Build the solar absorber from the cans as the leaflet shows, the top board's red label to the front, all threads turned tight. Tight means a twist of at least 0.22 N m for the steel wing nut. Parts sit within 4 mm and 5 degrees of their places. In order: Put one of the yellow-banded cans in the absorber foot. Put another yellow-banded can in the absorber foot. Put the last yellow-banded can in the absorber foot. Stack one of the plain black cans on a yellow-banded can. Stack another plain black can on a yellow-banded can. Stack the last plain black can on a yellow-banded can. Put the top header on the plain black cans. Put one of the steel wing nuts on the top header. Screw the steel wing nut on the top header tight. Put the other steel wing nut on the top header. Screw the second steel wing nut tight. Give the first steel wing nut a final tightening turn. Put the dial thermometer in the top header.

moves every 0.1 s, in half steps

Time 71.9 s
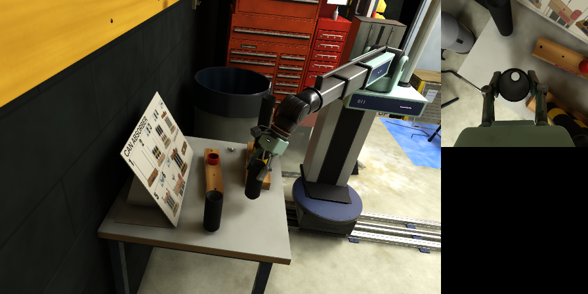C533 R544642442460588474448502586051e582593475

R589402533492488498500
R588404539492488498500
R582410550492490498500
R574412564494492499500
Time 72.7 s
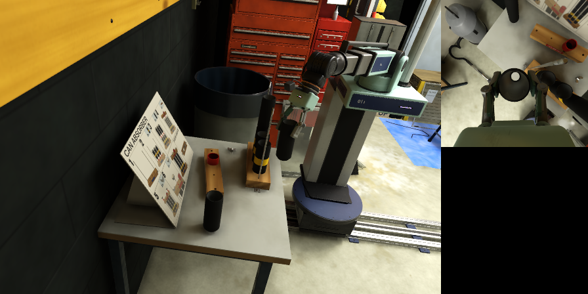C533 R566614464465587464440509580051e603569500

R474468593506496501500
R445486586511496504500
R431498576514496504500
R436504558513498505500
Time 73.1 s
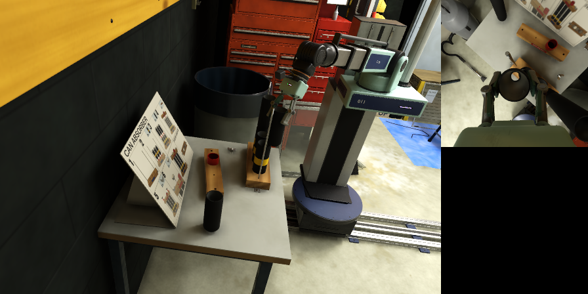C533 R558612477464588468438503578051e598566511

R454504540510498503500
R475502523
hold
R495500504
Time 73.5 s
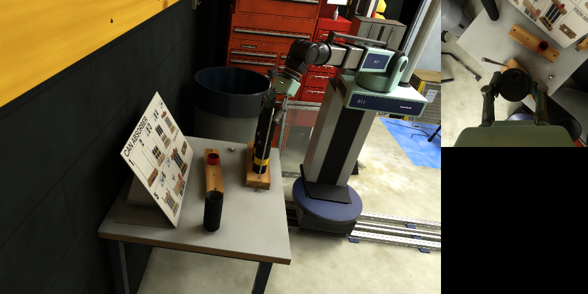C533 R553612481464588470437500578051e593566513

hold
hold
hold
R500506500
R500512500
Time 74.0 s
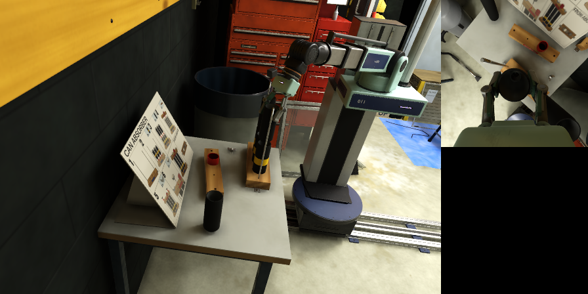C533 R553612481463588470437500578051e593566514

R500520500
R500524500
R500524500
R500520500
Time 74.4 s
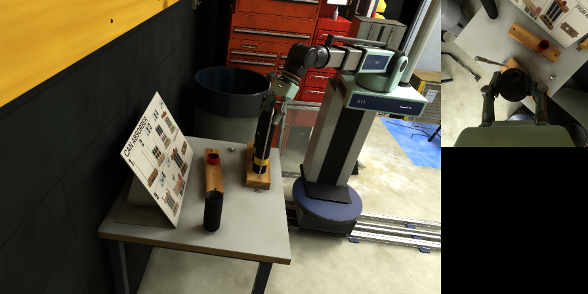C533 R553616481463588470437500578051e593569514

R500514500
R500510500
hold
hold
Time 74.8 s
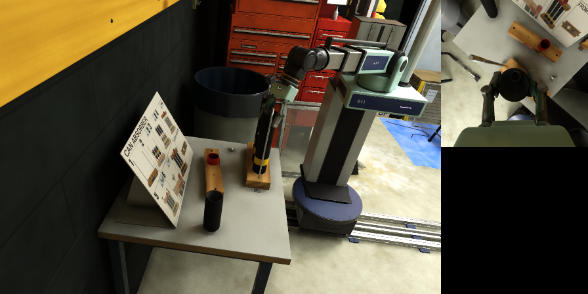C533 R553618481463588470437500578051e593570514

hold
R499502502500500500511
hold
hold
hold
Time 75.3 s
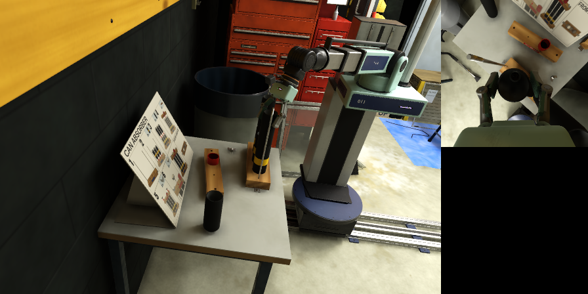C533 R553618481464588470437500578061e593571514

hold
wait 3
R502490501
R503478502
R507454504
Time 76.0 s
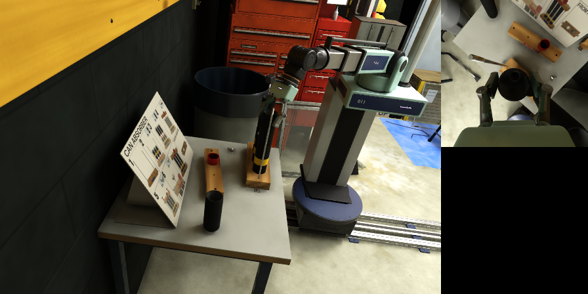C533 R553617482463588470437500578062e593570514

R508436502
R507422488
R506418466
R501422434
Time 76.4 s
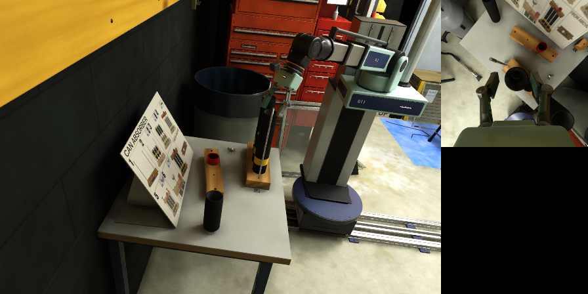C533 R554605480463588470437500578062e594560513

R499432407500500500503
R493444388
R487456384
R476476389
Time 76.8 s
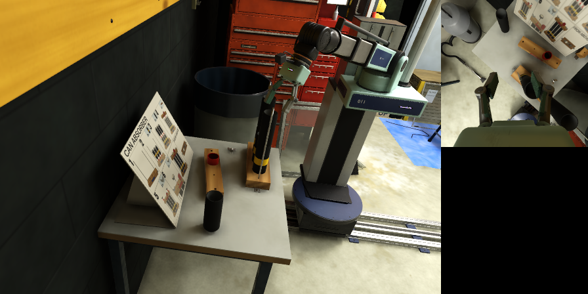C533 R554595464463588470437500578065e592551498

R467498398499498502500
R454528408
R442550416
R433570424500500500503
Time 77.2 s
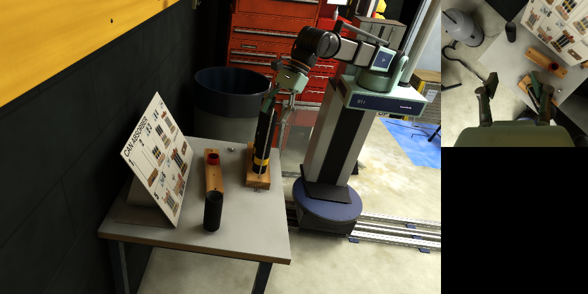C533 R547597448463588470437500577065e585553483

R426582427
R423588430499500502500
R422590432
R422592432
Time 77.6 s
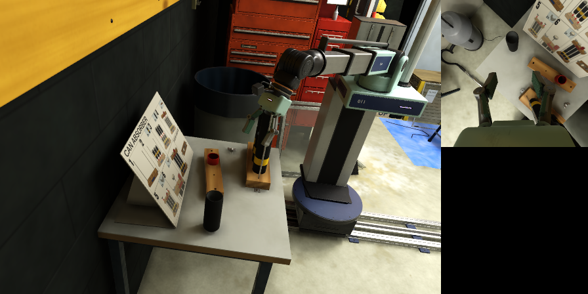C533 R535611436463588470437500578068e574564471

R422590432
R422592432
R423590433
R431582439500498500503
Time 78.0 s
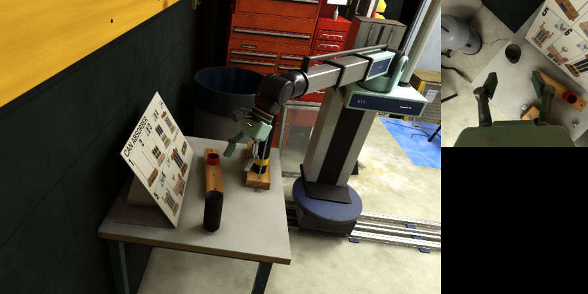C533 R523626425463588470437500578068e561577460

R441572447
R456552461
R469536473497500501500
R483518486
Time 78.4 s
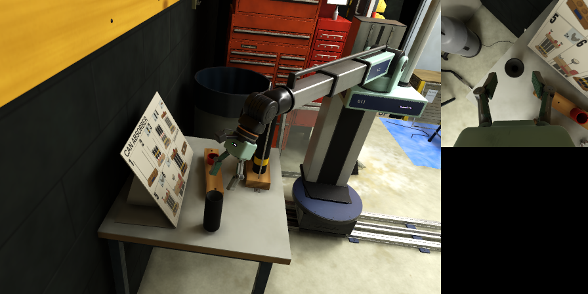C533 R515636418463588470436500577068e553586452

R492508493
R497504498500500500500
R500502500
hold
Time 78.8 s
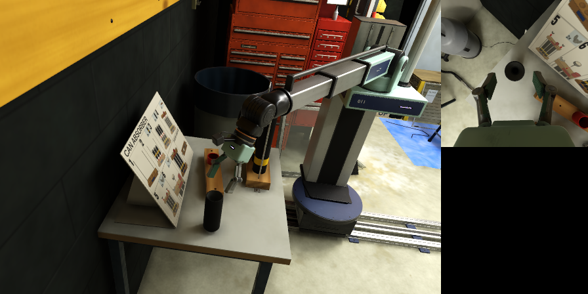C533 R513637416463587469436500577071e552587452

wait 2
R498504499
R498512496
R494524494
R491538492
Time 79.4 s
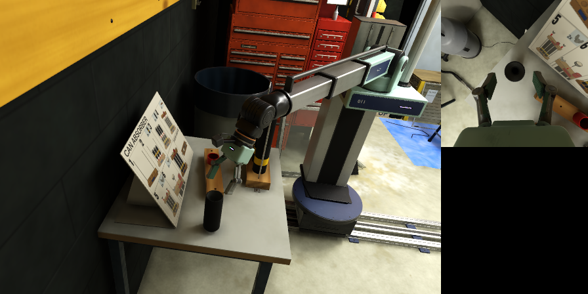C533 R513639416463588469436500577071e552589451

R486552488
R483562486
R485566487
R487562490
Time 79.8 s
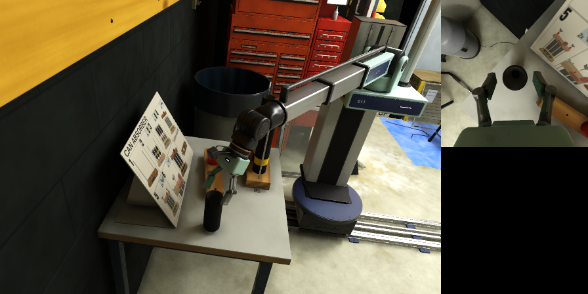C533 R511646414463588469436500577071e549597449

R492548493
R495534497500500500460
R498520499500500500460
R500510500500500500460
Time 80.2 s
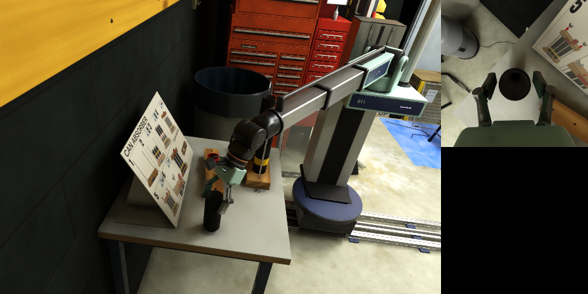C533 R510655413463588469436500577067e548603448

R502504501500500500460
R502502501500500500460
R500502500500500500490
R500502500500500500490
R500502500500500500490
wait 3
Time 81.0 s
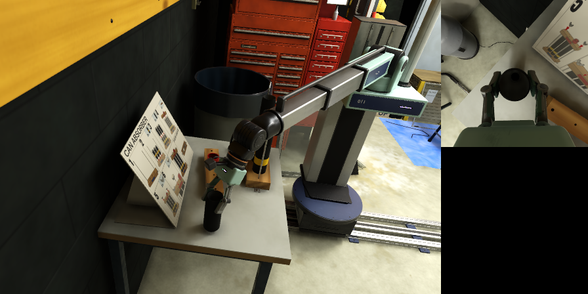C533 R510655413463587469436500577051e549603449

R517476510
R535452523502496501500
R564430544502494501500
R585426561503490499500
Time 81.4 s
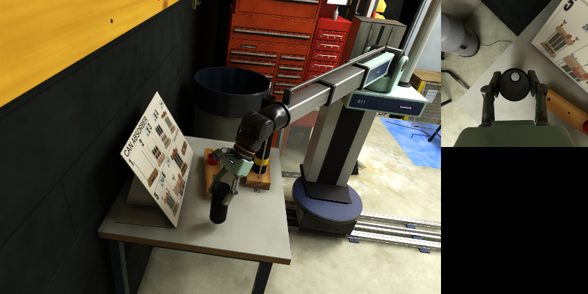C533 R516648418463587469435499576051e553598452

R599430569503490499500
R606432573503490499500
R607434574502490501500
R607432574502490501500
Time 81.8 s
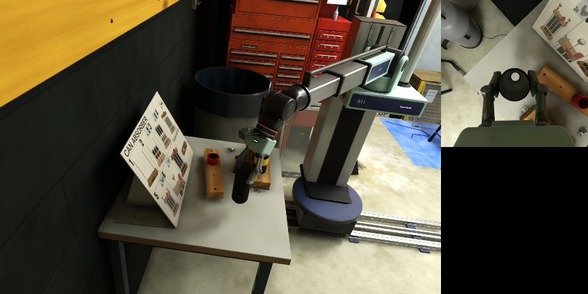C533 R533636430465588468431498572051e568588464

R605432575502488501500
R605432575503488499500
R604434576503490499500
R603436578503492499500
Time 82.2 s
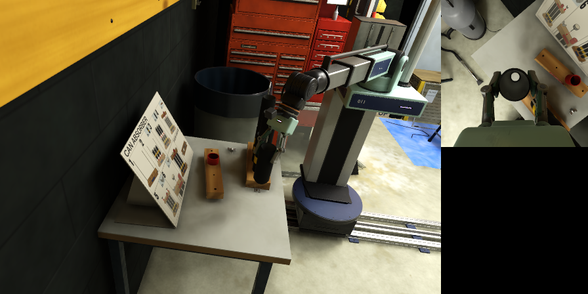C533 R550625442466588467426497567051e584578478

R601440584504494498500
R597444591505498496500
R593446598504500493500
R589450602504502493500
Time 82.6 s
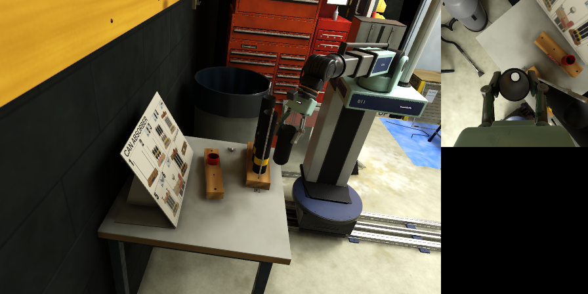C533 R566616457469589468425498566051e599569492

R576456609502502492500
R561462614502502492500
R535474624498502492500
R508482630497500494500
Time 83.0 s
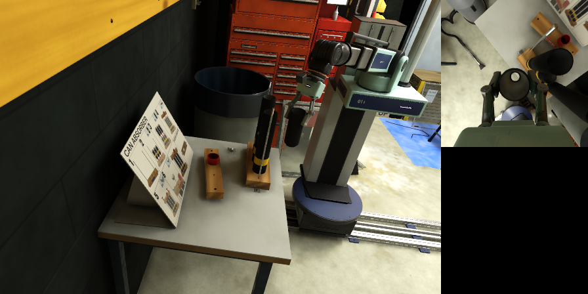C533 R575610476472591468426501567051e608563509

R475494622495494497500
R447502608495484501500
R420508583494474506500
R405512560495470509500
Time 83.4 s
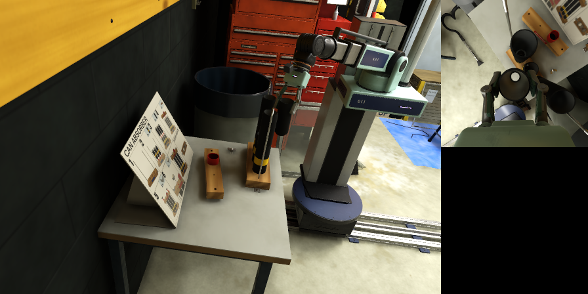C533 R566610493475589463420502560051e602564527

R412512539495472509500
R435510525496480507500
R462506513497488505500
hold
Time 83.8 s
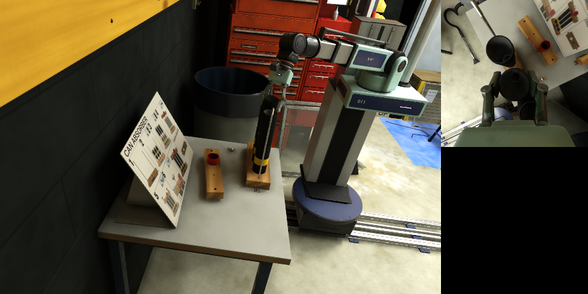C533 R555612497476588458413501550051e590566534

hold
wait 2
R499506502
R497512501
R497520501
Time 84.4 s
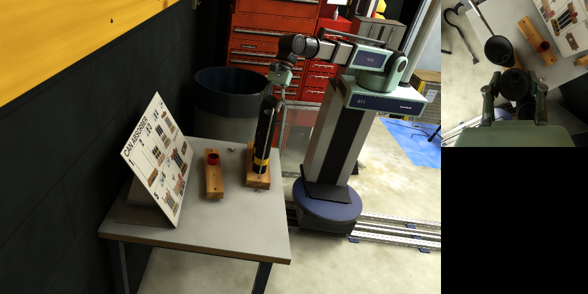C533 R555612497476587458413500550051e590567534

R497524501
R499524502
R500522500
R500516500
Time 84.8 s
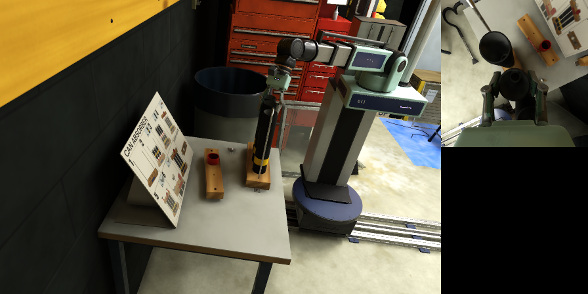C533 R555616498476587458413500550051e590570534

R500510500
hold
hold
R500502500500500500511
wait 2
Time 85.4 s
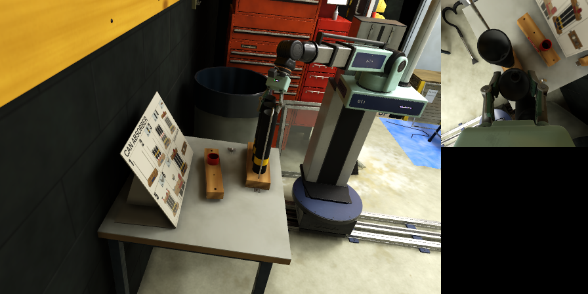C533 R555617498476587458413500550051e590571534

hold
hold
hold
hold
hold
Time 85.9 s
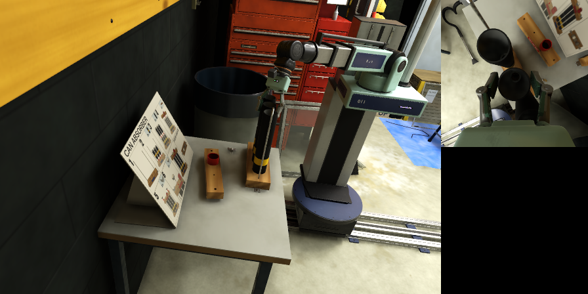C533 R555617497476587458413500550062e590571534

R502490501
R502476504
R503452506
R501432510
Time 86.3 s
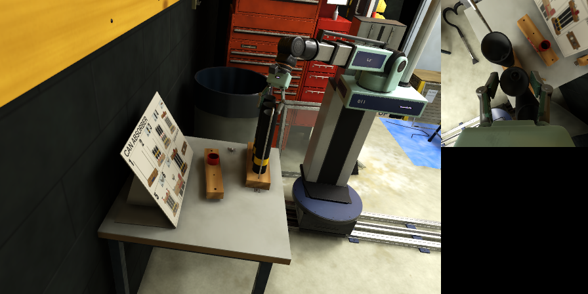C533 R555613498476587458413500550062e590568535

R485422519500496500500
R461424528500490500503
R429438540500484500500
R406456543498478499504
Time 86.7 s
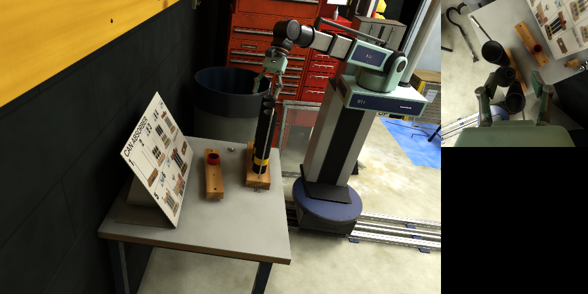C533 R548601503478587456411500545066e584558538

R400488537498476499500
R406520522498476499500
R422560503498476499500
R434592487497474501503
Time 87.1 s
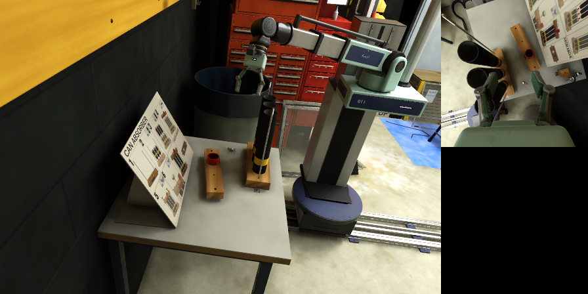C533 R533605506485587453405501532068e566559542

R442614476496474500500
R447626472495474501500
R449630468495476501500
R449630468496476502504
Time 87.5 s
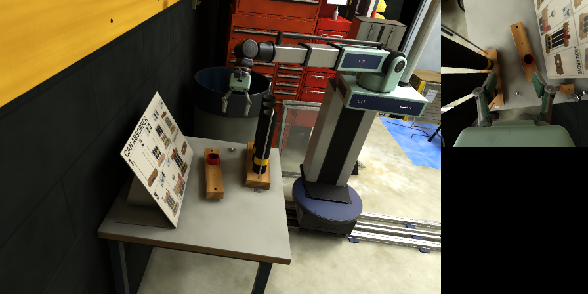C533 R525625501492585449402502518072e554576540

R449628468496476502500
R448628470495476501500
R448628470495476501500
R450628471495476501503
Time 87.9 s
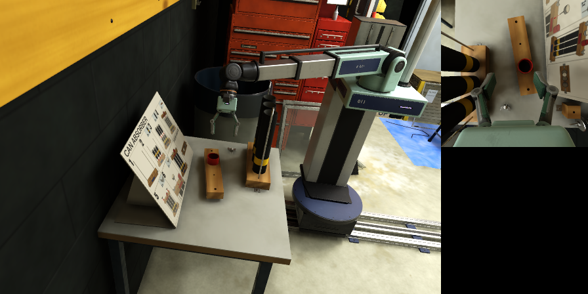C533 R516646496499584446400501504075e542595536

R454618471495478501500
R461604475495482501500
R469578482495486501500
R479552488496490502500
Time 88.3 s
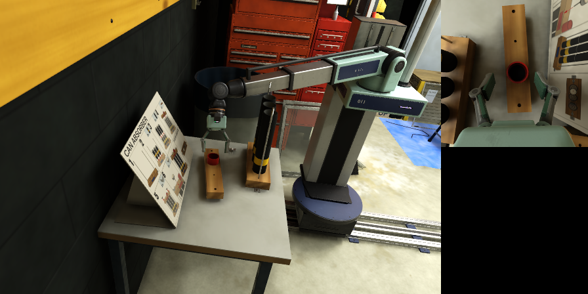C533 R510663492504582443400500493076e531611533

R488528493
R495512497
hold
hold
hold
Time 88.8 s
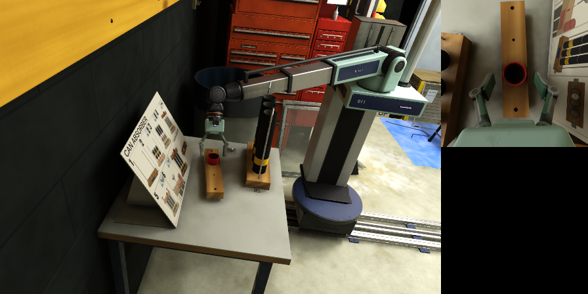C533 R509665491505582443400500492076e529615533

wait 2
R500508496
R502518489
R502532485
R502540485
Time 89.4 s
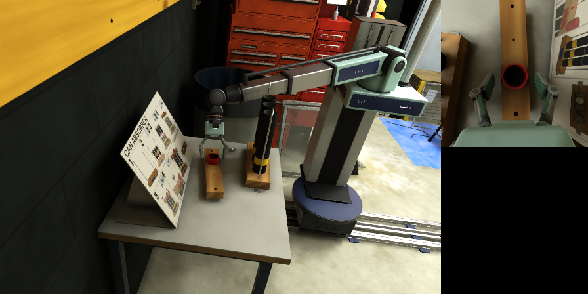C533 R509667490505582443400500492076e529617531

R499542490
R499538495
R499528497
R501520498
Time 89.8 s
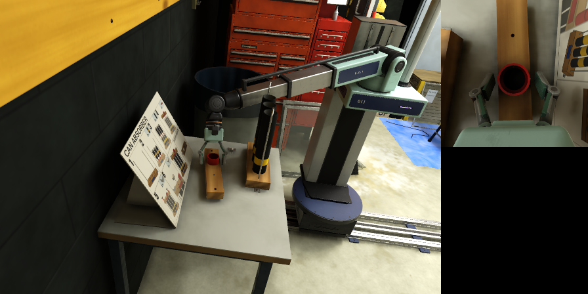C533 R509674489505582443400500492076e529622530

hold
R500506500
hold
R500502500500500500460
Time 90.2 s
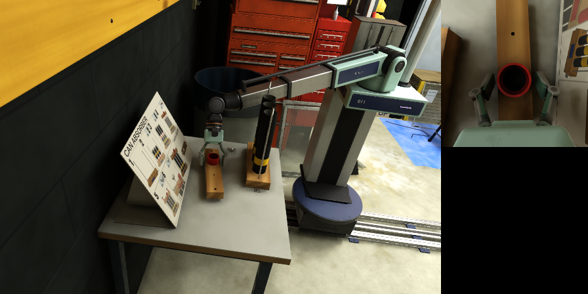C533 R509675488505582443400500492076e529624530

R500500500500500500460
R500500500500500500460
hold
R500500500500500500460
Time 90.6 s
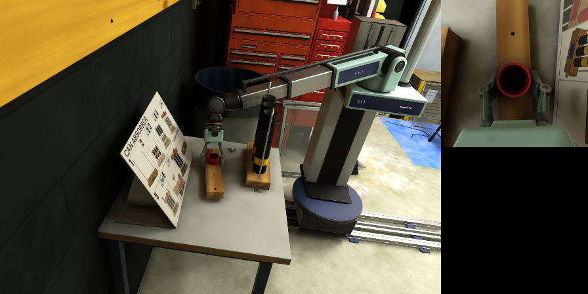C533 R509675488505582443400500492058e529624530

R500500500500500500490
R500500500500500500490
R500500500500500500490
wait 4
R500484500
R502464501
R514432504500502500500
R526408508
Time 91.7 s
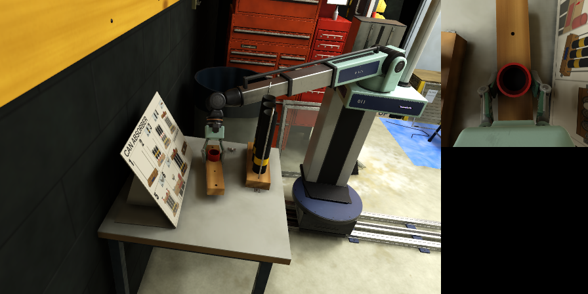C533 R510669489504582443400500492058e530620530

R537390512500504500500
R542384515500506500500
R547382515498506499500
R548382516498506499500
